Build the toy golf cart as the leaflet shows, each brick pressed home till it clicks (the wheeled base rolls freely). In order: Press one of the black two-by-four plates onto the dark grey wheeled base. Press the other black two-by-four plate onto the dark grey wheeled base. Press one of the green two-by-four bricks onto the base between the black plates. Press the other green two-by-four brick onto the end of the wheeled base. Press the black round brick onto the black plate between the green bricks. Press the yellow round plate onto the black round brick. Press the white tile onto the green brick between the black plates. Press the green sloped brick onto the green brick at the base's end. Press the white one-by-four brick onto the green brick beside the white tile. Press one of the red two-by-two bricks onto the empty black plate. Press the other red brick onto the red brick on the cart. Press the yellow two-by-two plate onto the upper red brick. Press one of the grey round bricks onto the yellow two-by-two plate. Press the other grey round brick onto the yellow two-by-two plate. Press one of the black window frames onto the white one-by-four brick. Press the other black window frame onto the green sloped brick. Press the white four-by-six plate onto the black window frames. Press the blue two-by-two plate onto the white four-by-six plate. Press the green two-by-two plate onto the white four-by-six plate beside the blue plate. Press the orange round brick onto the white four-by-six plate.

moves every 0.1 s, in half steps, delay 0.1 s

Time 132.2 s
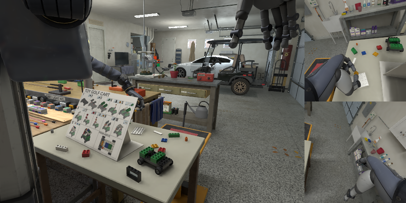C514 R556497347500600500592500540096t515488623i521606624m504606625r487607622l472604602e496438265 L480586499490592461401492507004t518467606i518441608m507456564r490457557l478459552e393503507

L549492462508482522500t500498498i501504498
L526496478506490513500t499499499i500503499m500501501r500501501l501500501
Lm500501503r500501502l501500502
Lr500501503l501501503
Lm500500503
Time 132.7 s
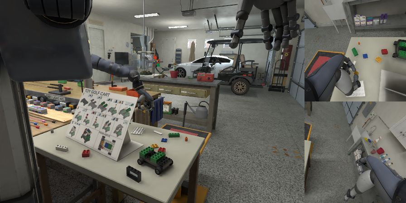C514 R556497347500600500592500540096t515488623i521606624m504606625r487607622l472604602e496438265 L491583491481592465403477494004t518467607i518441608m507455564r490458557l478459552e401507508

hold
hold
Le503488505
Le510474512
Le512468514
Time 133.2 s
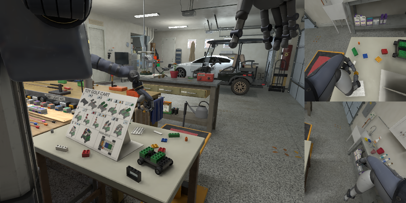C514 R556497347500600500592500540096t515488623i521606624m504606625r487607622l472604602e497438265 L491584491481592465403477494004t518467607i518441608m507456567r490458560l479460554e402506508

Le512470512
Le514474511
R500500500 Le512474510
Le512474510
Le513476508
